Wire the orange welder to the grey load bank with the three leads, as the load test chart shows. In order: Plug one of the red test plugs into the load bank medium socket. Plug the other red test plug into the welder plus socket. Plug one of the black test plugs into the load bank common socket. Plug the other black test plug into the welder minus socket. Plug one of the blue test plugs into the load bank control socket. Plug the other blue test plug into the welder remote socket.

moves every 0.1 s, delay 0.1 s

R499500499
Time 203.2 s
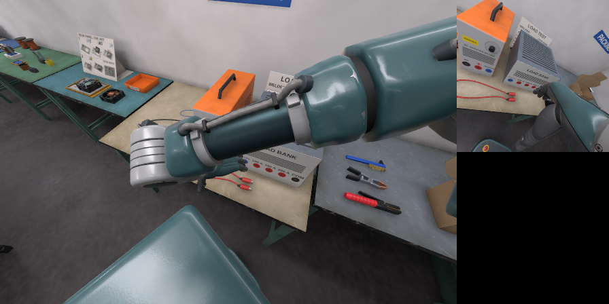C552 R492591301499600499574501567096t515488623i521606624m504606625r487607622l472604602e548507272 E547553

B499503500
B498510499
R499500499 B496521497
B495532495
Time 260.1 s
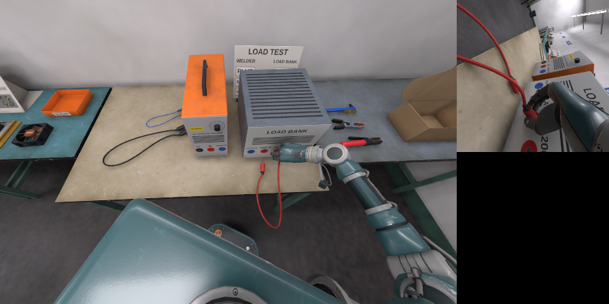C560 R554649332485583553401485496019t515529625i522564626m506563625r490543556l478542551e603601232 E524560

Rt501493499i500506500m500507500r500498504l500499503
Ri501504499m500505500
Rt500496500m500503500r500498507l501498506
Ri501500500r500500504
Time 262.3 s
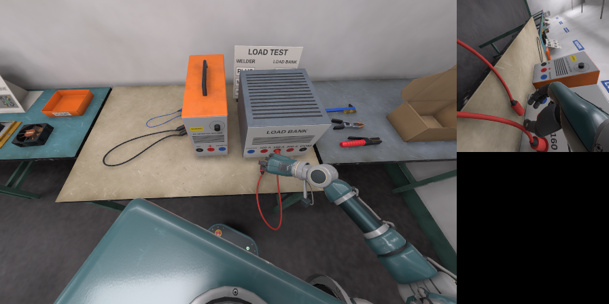C560 R542651321493584554402484512030t514524625i524570625m506570625r490540566l479540559e604602222 E524560

R494504500
R494504500t502500499
R494505500
R494504500
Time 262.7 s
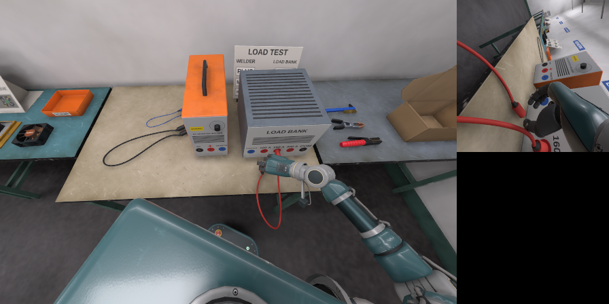C560 R541652321493584554402484512030t515525625i524570625m506570625r490540566l479540559e603603222 E524560

R494504499
R494503499t499500500
R495504500
R495504500
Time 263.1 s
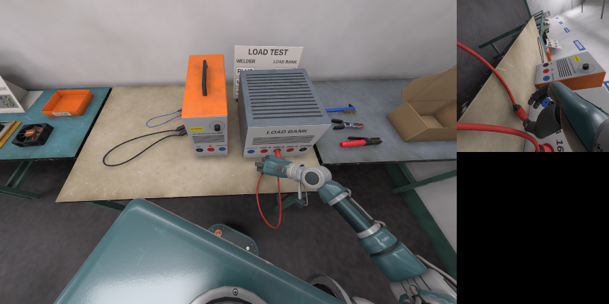C560 R539654321492584554402483512030t516524624i524570625m506570625r490540566l479540559e602604222 E524560

R495504500
R495505499
R497505499
R498506499
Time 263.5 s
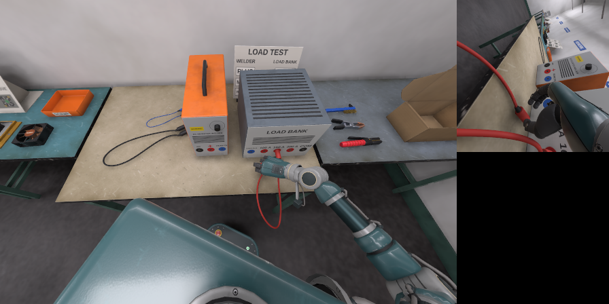C560 R537656321493584554402483512030t515525624i524570625m506570625r490540566l479540559e601605223 E524560

R499506500
R499506500
R499506500
R499506499
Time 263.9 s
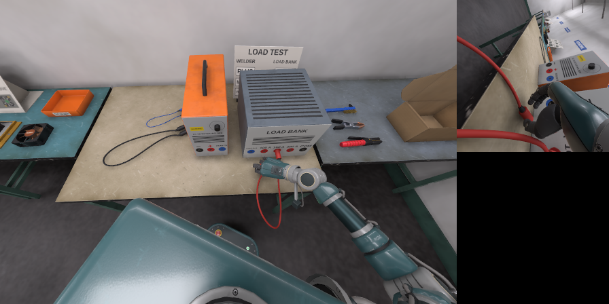C560 R537658321492584554402483512030t515525624i524570625m506570625r490540566l479540559e600606223 E524560

R499506499
R499505500
R499506500
R499506500
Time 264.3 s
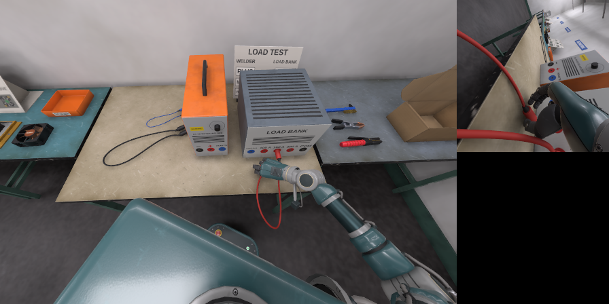C560 R537661321493584554402483512030t515525624i524570625m506570625r490540566l479540559e599607223 E524560

R499506499
R499499500
Rt502498501
Rt503498501
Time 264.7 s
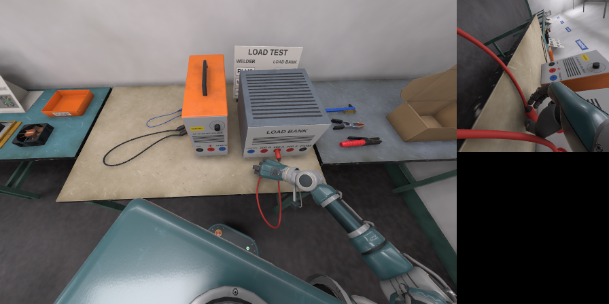C560 R538662322493584554402484512029t514525624i524570625m506570625r490540566l479540559e599607223 E524560

hold
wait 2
R498501499t501503500i500497500m500497500
R498502499t501505500i500496500m500496500
R498503499i500496500m500496500
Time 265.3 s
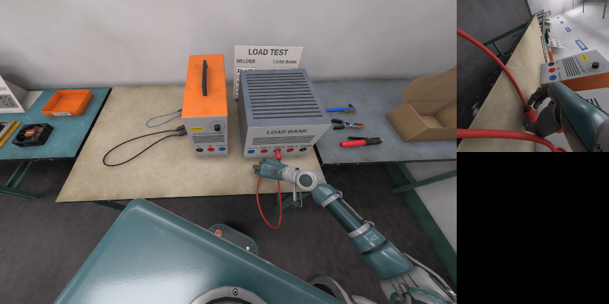C560 R537661321493584554402484512028t514525624i524568625m506568625r490540566l479540559e599607223 E524560

Rt501505500i500496500m500496500
Rt502505500i500496500m500496500
R498502500t502505500i500496500m500496500
Rt502501500i500495500m500498500
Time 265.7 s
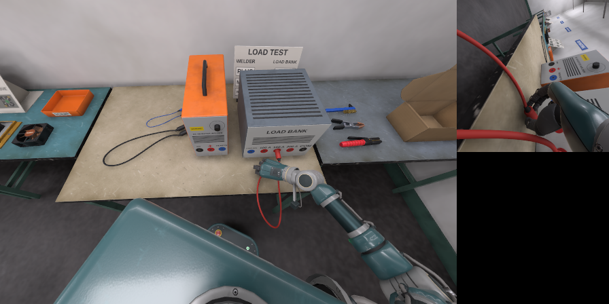C560 R537662322493584554402483512019t513529625i524564625m506564625r490540566l479540559e599607223 E524560

Ri500495500m500501500
R499503500i500494500
Rt502503499i500498499m500499499
Rt502514496i499494497m500494498r500500499l500500499
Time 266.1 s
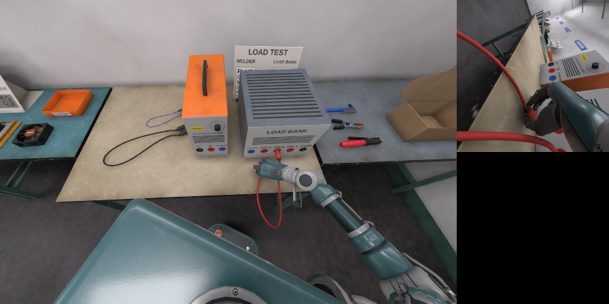C560 R537662322492584554402483512019t514528625i524562626m506564625r490540566l479540559e599607223 E524560

Rt503524492i498489496m500489496r500500497l500500497
Rt504529489i497484495m499487495
Ri497484494r500500497
Rr500500497l501501498
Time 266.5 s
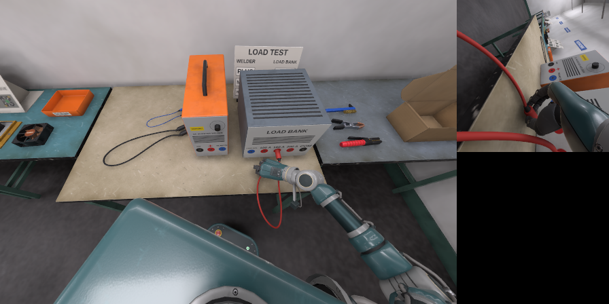C560 R537662322492584554402483512015t513532624i523562626m506562625r490540563l479540556e599607223 E524560

Rl501501498
Rr500500497l501501498
Rr500501497l500500498
hold
Rm500487494r500501498l500500498
hold
R499495500
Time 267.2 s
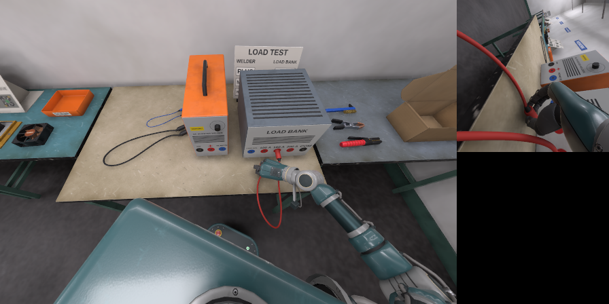C560 R537662322492584554402483512015t513532624i523562625m505562625r490541558l479541552e599607223 E524560

R499484500t504527490r500501498l500501499
R496470501499500501500t503523492i499487496m500490496
R493460501498500505500t503519494i499489497m500492497r500501499
R486457502497500509500r500501499
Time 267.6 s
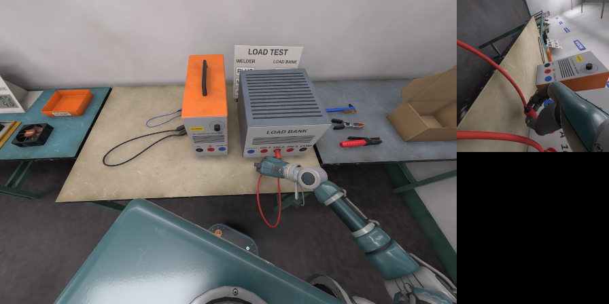C560 R537654322491584554402482512015t513532624i524561625m505562625r490542556l478542551e600606223 E524560

R479457504497500512500i498489496
R468465504497498514500
R459477504499497515500
R452489503501496515500t503521493m500491496
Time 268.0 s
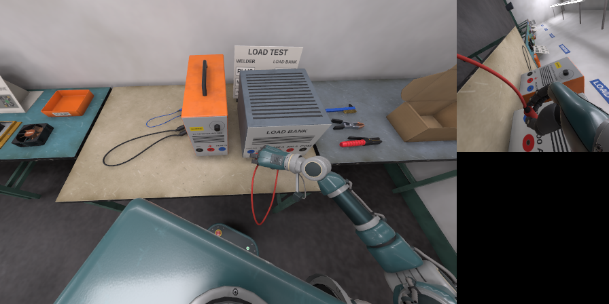C560 R527639323476583550407466512015t513531624i524561625m506562625r490543556l478542551e601604227 E524560

R449495503503495514500t503524491i498488495m500490495
R449497504504495512500t504527490i498487495m500488495
R450498504504494510500t505528489i498486495
R453501503504495508500i498487495
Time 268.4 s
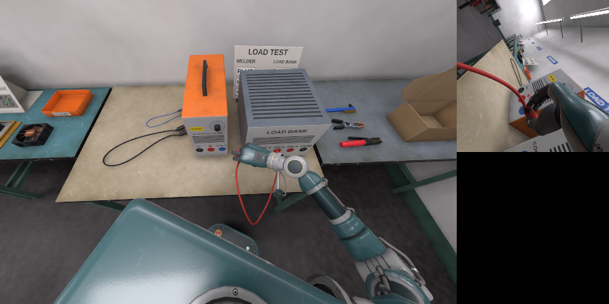C560 R507636325458575551414450504015t512531624i524560625m506561624r490543556l478542551e592613232 E524560

R458504502503496506500t504524491i498489496m499489495
R465508500502498504500t505526490i497487496m499488495
R472508499t505524491i497489496m499489495
R481508499t505521493i498490497m500490496
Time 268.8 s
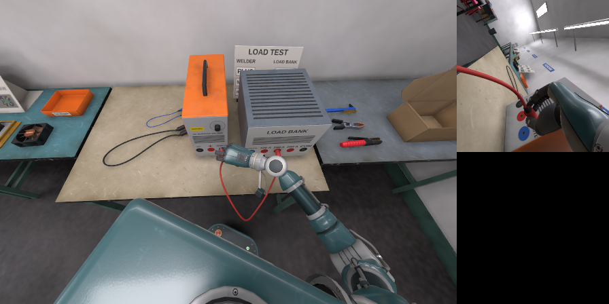C560 R491638326450570551418443498015t512531624i524561625m506562625r490543556l478542551e582620236 E524560

R489504499t504520493m500491496
Re501499502
hold
hold
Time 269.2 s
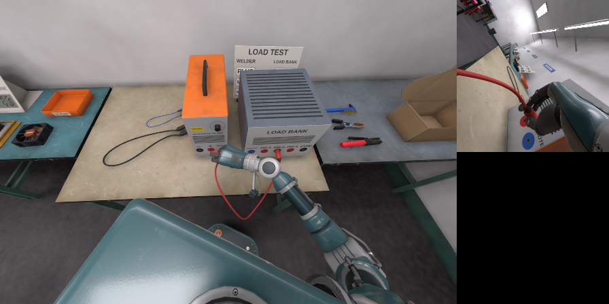C560 R487639325450570551418443498015t513531624i524561626m507562625r490543556l478542551e579621237 E524560

hold
hold
R494506501500502500500
R489512502499503500500
R485516503499504500500t505521493m499490496
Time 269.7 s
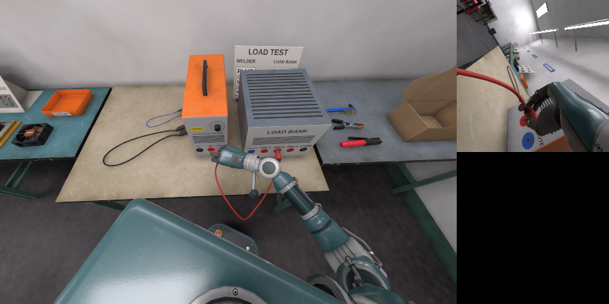C560 R487640326451570552418443499015t512531624i524561626m507562625r490543556l478542551e579621237 E524560

R486514503499504500500t505520493m499491496
R487514503499504499500
R488513502499503499500
R491509501499502500500
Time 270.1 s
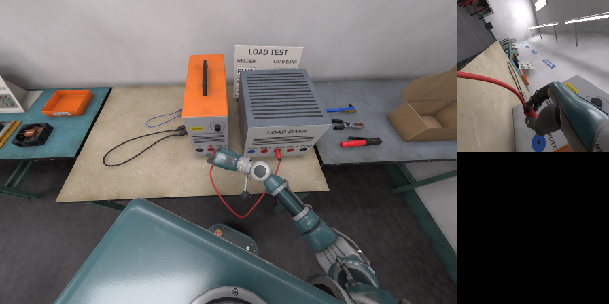C560 R482646327453571553418443504015t513531624i524561626m506562625r490543556l478542551e574624238 E524560

R495504500
R498500500500501500500
hold
hold
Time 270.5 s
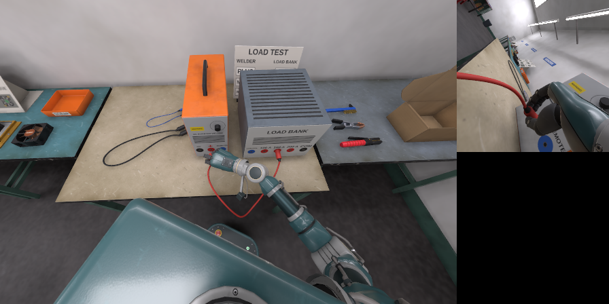C560 R480648328455571554418443506015t513531624i524561626m506562625r490543556l478542551e572625238 E524560

hold
R499500501
R499500503
R499500505
R499500506
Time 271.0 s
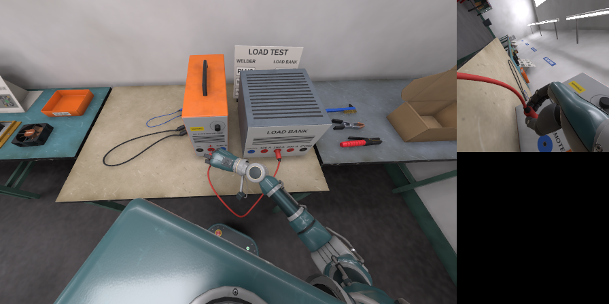C560 R480649328455571554418443506015t513531624i524561626m506562625r490543556l478542551e571625238 E524560

R498500506
R498500506
R498500505
Rt505521493i498489496m500490496
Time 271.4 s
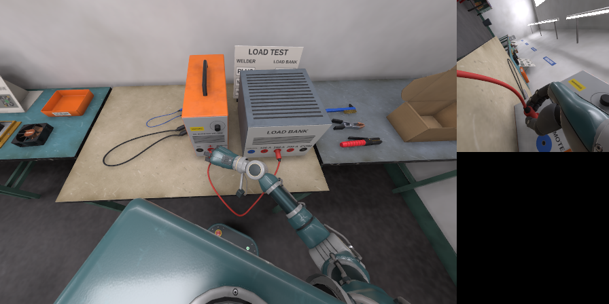C560 R480649331454571553418443506015t513531624i524561626m506562624r490543556l478542551e570625240 E524560

Rt506524491i497488495m500489495
R500500502t506527490i497486495m499488495
Rt506528489m499487494
Ri497486495
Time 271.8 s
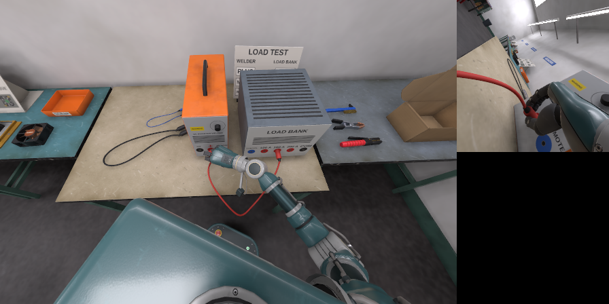C560 R480649331454571553418443506015t514531624i524560625m507561624r490543556l478542551e570625241 E524560

R500500504t507537483i496481492m499483492
R501500507t507539481i496480491m498482491
R502500511t507539480
R503500512m498481490
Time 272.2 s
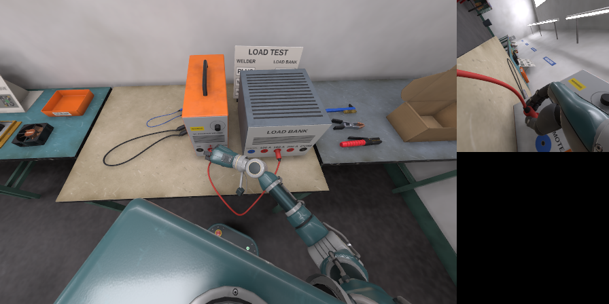C560 R480648332454571553418443506014t513532624i523561625m507561624r490543556l478542551e570625242 E524560

R504500515
R504500518
R503501517
R504501513t504539480m495482492
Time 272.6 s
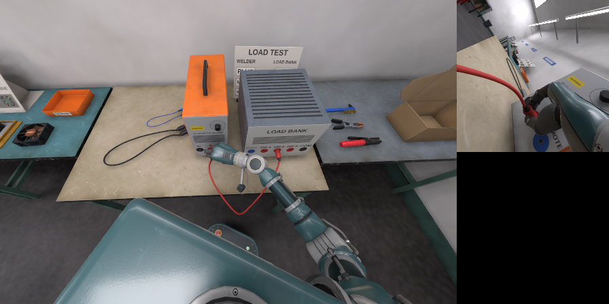C560 R480648336454571553418443505014t516532624i524561625m511562624r490543556l478542551e569624245 E524560

R505501513
R505501513
R503501509
R499501503
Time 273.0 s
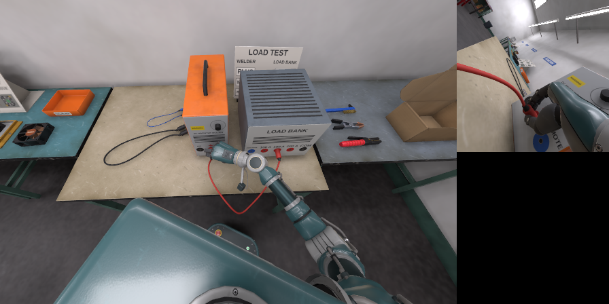C559 R480648336453571552418443505014t517533624i524562626m510563624r490543556l478542551e569624246 E524560

R498501499
R498501496
R499500496
hold
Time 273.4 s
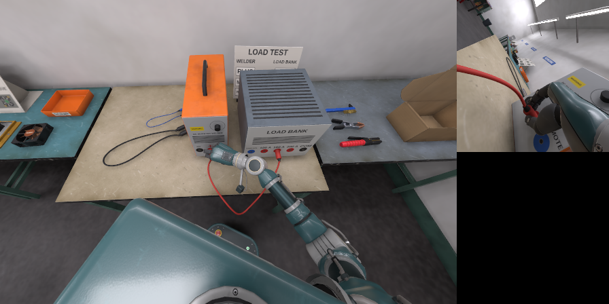C560 R480648334454571554418443506014t515533624i523562626m509562624r490543556l478542551e569625243 E524560

Rt505531486i498482493m497484493r499501500
Rt505528488i499484494m497486494
Rt506532486i498482493m497484493
Rt504525490i498487495m498488495
Rt501508498i499496499m500496499
Rt500499500i500501500m501501500
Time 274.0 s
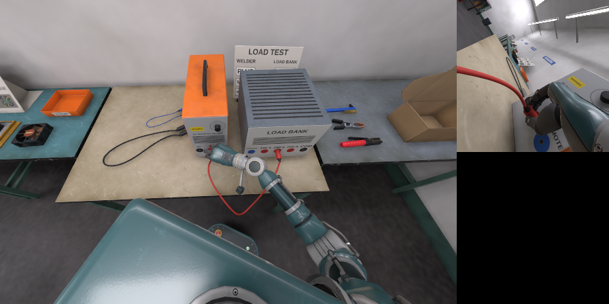C560 R480648333455571554418443506015t514532624i523562626m507562625r489543556l478542551e570625242 E524560

Ri500502500m501502500
Rt501499500i499502500m501502500
Rt501499500i499502500m500502500
Rt501494500i500505500m500506500r500499501l500500501
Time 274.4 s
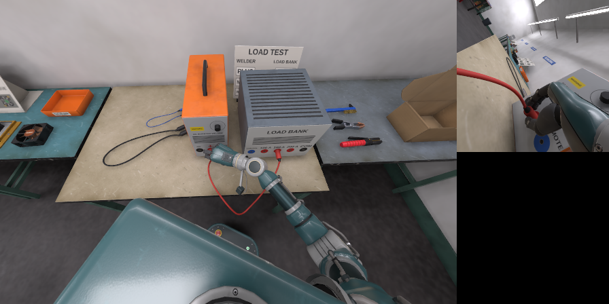C560 R480648333455571554418443506020t514530624i523564626m508565625r489543556l478542551e570625242 E524560

Rt501493500m499506500r501498503l501498503
Rt501495500m499503500r500498507l501498506
Rt501499500m499500500r500500505l500499503
R500498499m499499500r500499503l500500502
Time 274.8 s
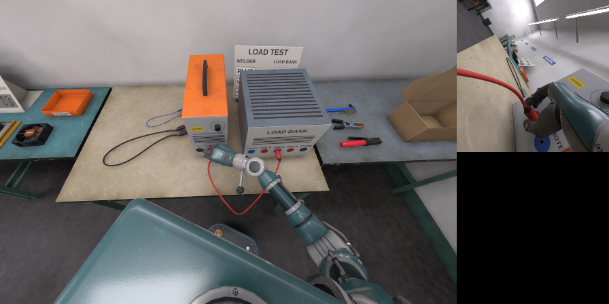C560 R480648333455571554418443506031t515524624i523569626m507570625r490541561l479540555e570625242 E524560

R505488497r500500502l500500502
R511478493501500500500r500500502
R514471483503498501500r500500502
R515471472505495503500r500500502l500500502
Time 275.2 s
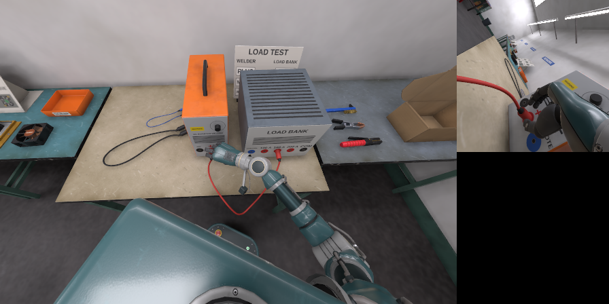C560 R483643331455571554418443506030t515524624i523569626m507569625r490541564l478540558e573624241 E524560

R518473463504495506500
R522476462501497508500r500499501l501500501
R521479466497500509500r500499501
R516482475495502508500e516492472
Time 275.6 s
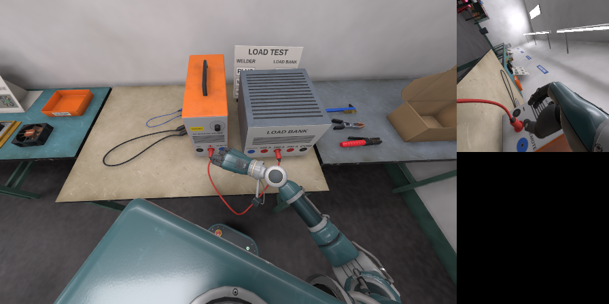C560 R491632317446565554423436500030t515524624i523569626m507569625r490541565l478540559e582621229 E524560

R508490487496502505500e510494484
Re504497494
R499500500
hold
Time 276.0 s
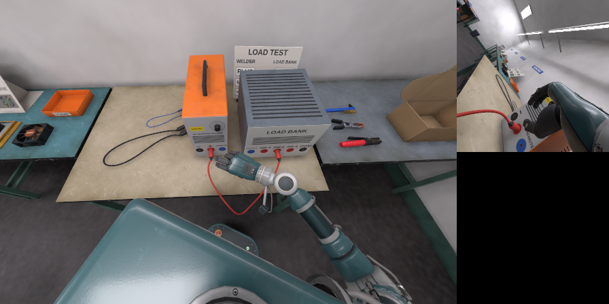C560 R494628313444563553427432504030t515524624i523569626m507569625r490540566l479540559e586619222 E524560

hold
B499504503
B496514512
B491529524
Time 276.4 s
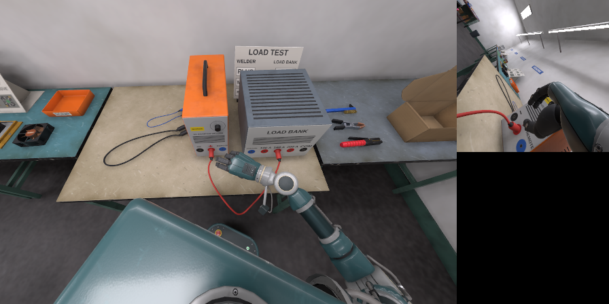C560 R494628313443563553427432504030t515524624i523569626m507569625r490540566l479540559e585619222 E524560

R495500501500500500500 B487543535
B483554544
B481560549
B479562552
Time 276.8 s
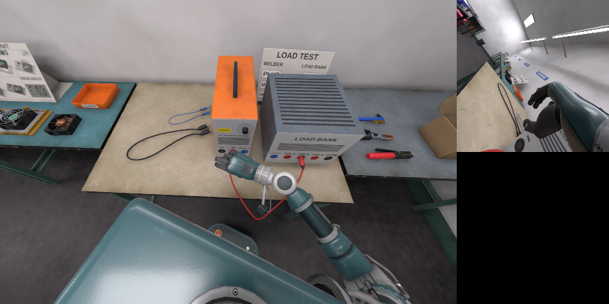C560 R493628313443563553427431504030t515524624i523569626m507569625r490540566l479540559e588619220 E524560

B480561551
B481556547
B485547539
R500500499 B489535529
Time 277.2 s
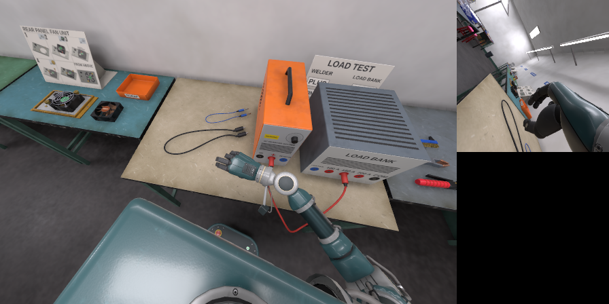C560 R495628312443563553427432504030t515524624i523569626m507569625r490540566l479540559e589619220 E524560

B494521518
hold
hold
hold
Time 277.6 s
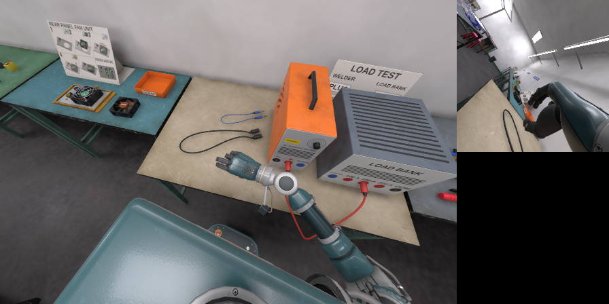C560 R495628313443563553427432504030t515524624i523569626m507569625r490540566l479540559e587619222 E524560

hold
hold
hold
hold
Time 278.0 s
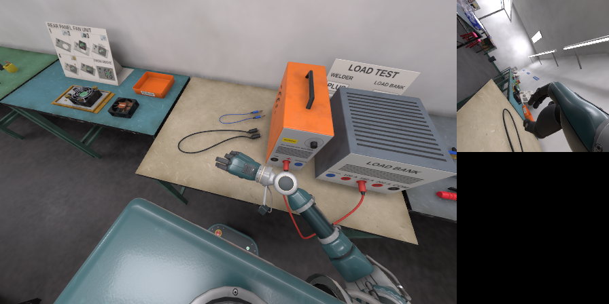C560 R494628313443563553427431504030t515524624i523569626m507569625r490540566l479540559e586619222 E524560

hold
hold
R503494503495501499500
R507489507490502497500
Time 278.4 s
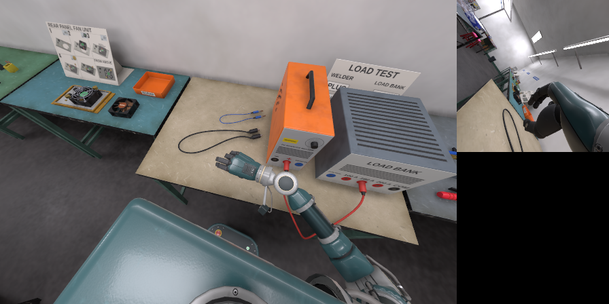C560 R494628313443563552427431504030t515524624i523569626m507569625r490540566l479540559e586619222 E524560

R512489511486503495500
R514495512483503494500
R519502515482505492500
R522505518483506490500
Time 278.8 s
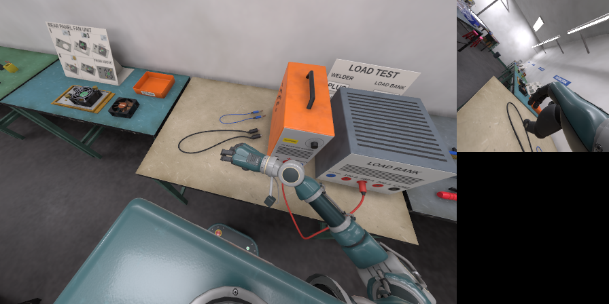C560 R500626317450577540423439520030t515524624i523569626m507569625r490540566l479540559e592613230 E524560

R523503521485508488500
R520499524487509487500
R514493527489511486500
R508487528492512486500
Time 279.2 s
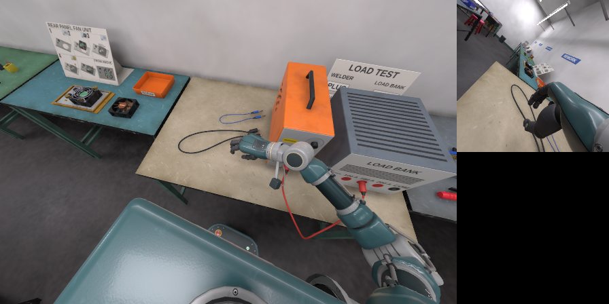C560 R509628325467590527418458539030t515524624i523569626m507569625r490540566l479540559e596607239 E524560

R503481529495514486500
R500479529497515486500
R501484528500516486500
R504492527501516486500
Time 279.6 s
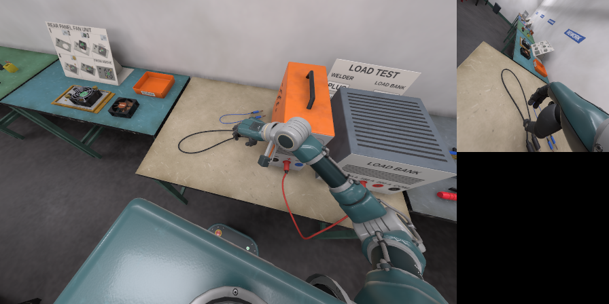C560 R512621337490596525421477557030t515524624i523569626m507569625r490540566l479540559e593603254 E524560

R509503526503516487500
R513510525504516488500
R516519523505517489500
R518524522506517490500
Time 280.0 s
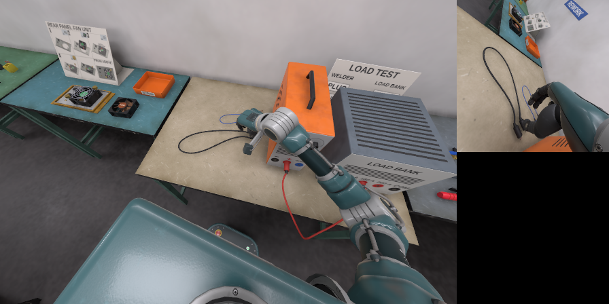C560 R518623347513595528433488573030t515524624i523569626m507569625r490540566l479540559e587602263 E524560

R519528521506517490500
R519530520507517491500
R516529517507517491500
R514527514508517492500
